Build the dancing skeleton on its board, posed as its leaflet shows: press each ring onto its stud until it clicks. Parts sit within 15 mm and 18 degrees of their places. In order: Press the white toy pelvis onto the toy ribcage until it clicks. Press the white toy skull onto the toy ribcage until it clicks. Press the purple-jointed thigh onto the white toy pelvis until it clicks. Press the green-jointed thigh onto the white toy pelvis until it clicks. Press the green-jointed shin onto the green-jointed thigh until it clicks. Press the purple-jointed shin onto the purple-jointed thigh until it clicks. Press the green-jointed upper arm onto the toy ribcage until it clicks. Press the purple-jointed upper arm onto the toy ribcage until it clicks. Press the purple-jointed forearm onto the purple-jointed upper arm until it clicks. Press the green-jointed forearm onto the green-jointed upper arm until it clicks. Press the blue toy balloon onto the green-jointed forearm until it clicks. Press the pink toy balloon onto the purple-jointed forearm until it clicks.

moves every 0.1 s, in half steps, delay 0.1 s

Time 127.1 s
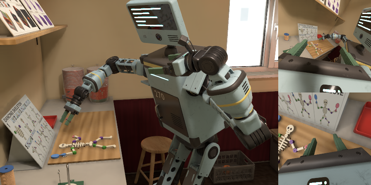C516 R383665650455578456431500573056e457587721 L519548501429516569564473572110e598605474

R495502561503476500500
R496504565503474497500e517514516
R495506572503472497500e519518515
R495508581503470500500
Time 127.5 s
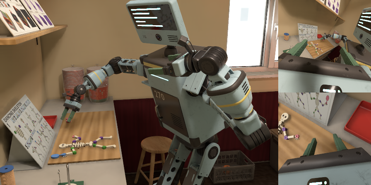C516 R381666664464579450419500559056e462588725 L519548501429516569564473572110e598605474

R493506589503468500500
R494510594504464498500
R494512588504462498500
R494516579503464500500
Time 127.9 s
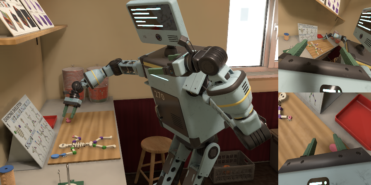C516 R380667684478580444407500537056e462591726 L519548501429516569564473572110e598605474

R495520567503468500500
R496520551503474500500
R499512527503486500500
hold
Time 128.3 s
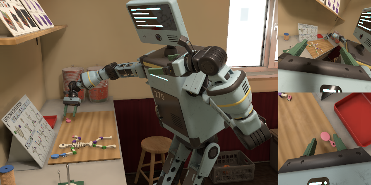C516 R379671697490581442401500516056e455597718 L519548501429516569564473572110e598605474

hold
R500500500500500500500
hold
hold
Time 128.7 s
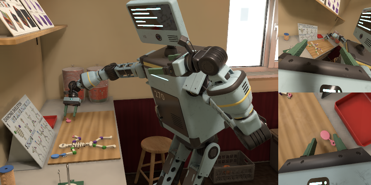C516 R379671697491581442401500515056e455598717 L519548501429516569564473572110e598605474

R495510482
R492520468499500499500
R494526472
R497524489
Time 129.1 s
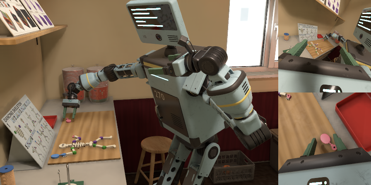C516 R378674692492580441401501515056e453599715 L519548501429516569564473572110e598605474

R499518499
R500512500
hold
hold
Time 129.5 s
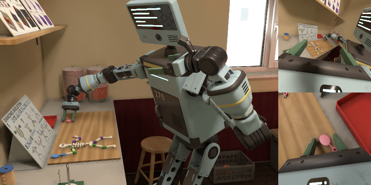C516 R378677692491580441401501515056e452602712 L519548501429516569564473572110e598605474

hold
R500500500500500500460
R500500500500500500460
R500500500500500500460
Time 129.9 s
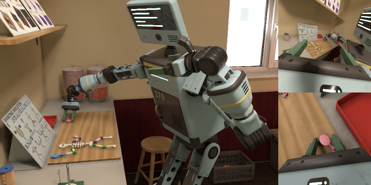C516 R378677692491580441401501515040e452602712 L519548501429516569564473572110e598605474

R500500500500500500464
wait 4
R500480500
R501464499500502500500
R501466493500512500500
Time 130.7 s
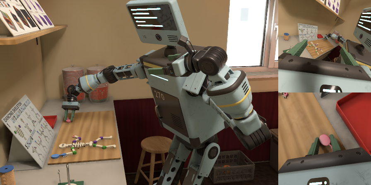C516 R378676692491580441401501515035e453601713 L519548501429516569564473572110e598605474

R502480483500524500500
R505486474500532500500
R508490469500536500500
R509490464500538500500
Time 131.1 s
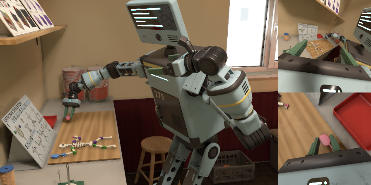C516 R378671688482581444405501531035e459594722 L519548501429516569564473572110e598605474

R509492462497538500500
R509492459497538500500
R510496460500538500500
R509494462500536500500
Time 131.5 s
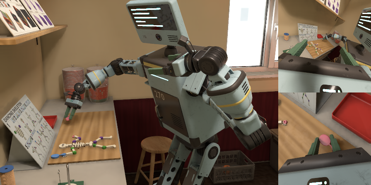C516 R380669680467581451417501556035e465591728 L519548501429516569564473572110e598605474

R509496464497532500500
R509498467499532499500
R509498467500532500500
R508498466500532500500
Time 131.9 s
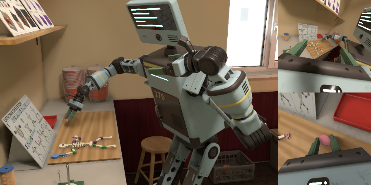C516 R383668672456581461434501575035e466589729 L519548501429516569564473572110e598605474

R508500466499534499500
R509500464500536500500
R509500464500538500500
R509500462500538500500
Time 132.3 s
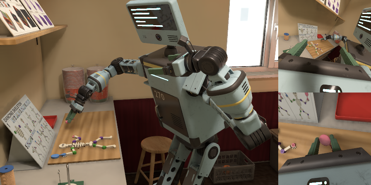C516 R384668665447581473455501589035e464590728 L519548501429516569564473572110e598605474

R509502462500538500500
R509502462500540500500
R512504461500540500500e462510459
R512504461500538500500
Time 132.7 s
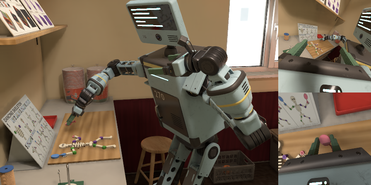C516 R387668656442581490483501599035e458593721 L519548501429516569564473572110e598605474

R510504460500538500500
R513508460500540500500
R512508461500538500500e460510440
R512506461500538500500e461508436
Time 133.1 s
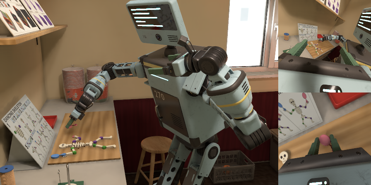C516 R389669648441581507512501599035e450596711 L519548501429516569564473572110e598605474

R509506464500538500500
R509510467500538500500
R509514473500534500500
R508514480500528500500
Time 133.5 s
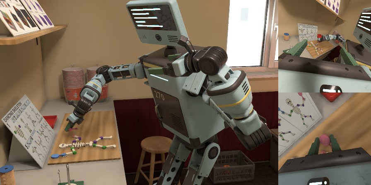C516 R391671640445580523540501592035e442599697 L519548501429516569564473572110e598605474

R504508490500516500500
R503504497
hold
R500500500500500500500
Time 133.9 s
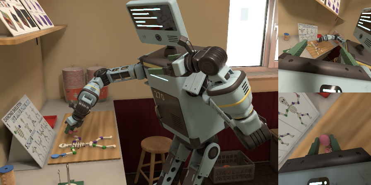C516 R393673637449580530552501585035e440602691 L519548501429516569564473572110e598605474

R499500499
R491502486
R484504474
R484506474
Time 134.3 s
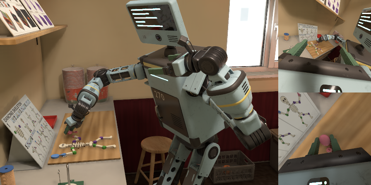C516 R391673635449580530552501585035e440602689 L519548501429516569564473572110e598605474

R488508481
R495510490
R500510497
R500510500
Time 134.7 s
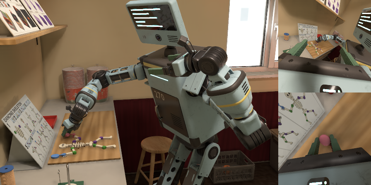C516 R389675632449580531552501585035e439603684 L519548501429516569564473572110e598605474

R499512501
R499514501
R499516501
R499514501
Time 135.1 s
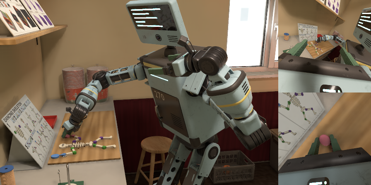C516 R389677632449580531552500585035e439605684 L519548501429516569564473572110e598605474

hold
R499508501499500499500
R500504500497500497509
R500502500
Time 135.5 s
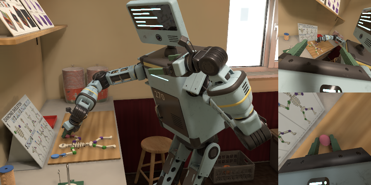C516 R389677632449580531552500585035e439605683 L519548501429516569564473572110e598605474

R500500500
hold
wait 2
R500502500501500499514
R500502500501502499512
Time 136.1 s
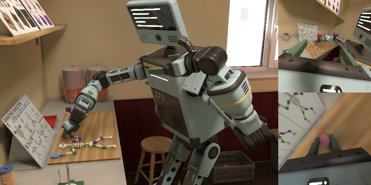C516 R389677632450581530552500585036e439605684 L519548501429516569564473572110e598605474

hold
hold
R500496500e499490501
R500478500
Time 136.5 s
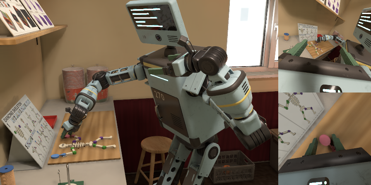C516 R389678632451581531553500585048e439605683 L519548501429516569564473572110e598605474

R504460498500498500516
R520450491501494501500
R536446482502490504529
R553444473502486504500
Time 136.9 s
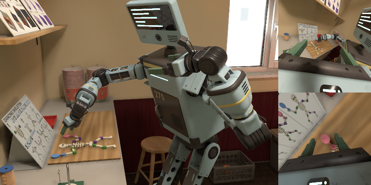C516 R392669631449581530550500587071e439601685 L519548501429516569564473572110e598605474

R567442467503484503517
R577442462501484501500e494476495
R584444461500484503516
R587446458502482504500
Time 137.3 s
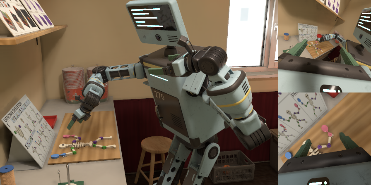C516 R407656623443579524539500592102e438596686 L519548501429516569564473572110e598605474

R587448458503482503500e489474462
R588452457503484503500e484450447
R587456458502484504500e485434434
R582466459502484504500e489428427
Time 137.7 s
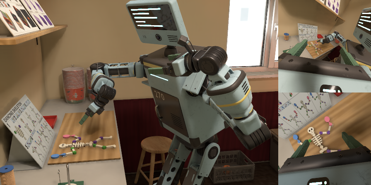C516 R426644615438576517526500596110e436590679 L519548501429516569564473572110e598605474

R575472464501484501500e496426425
R561486470501486501500e501442432
R546500477501488501500e503464448
R525502488e503482470
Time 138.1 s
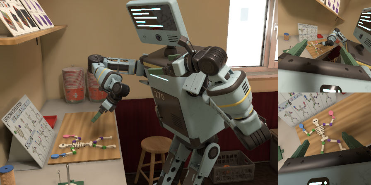C516 R441640608434575510515500599110e435575664 L519548501429516569564473572110e598605474

R508502497500498500500e501492490
hold
hold
hold
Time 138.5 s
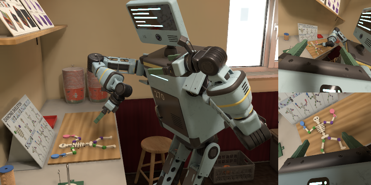C516 R443640607434574509513500599110e435573660 L519548501429516569564473572110e597605474

hold
hold
hold
hold
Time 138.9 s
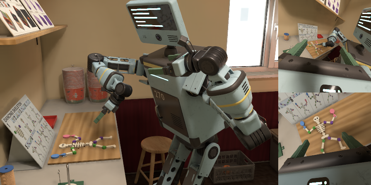C516 R443640607434574509513500599110e435573660 L519548501429516569564473572110e598605474

hold
hold
hold
hold
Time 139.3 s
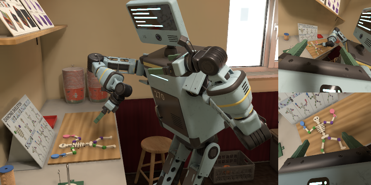C516 R443640607434574509513500599110e435573660 L519548501429516569564473572110e598605474

done
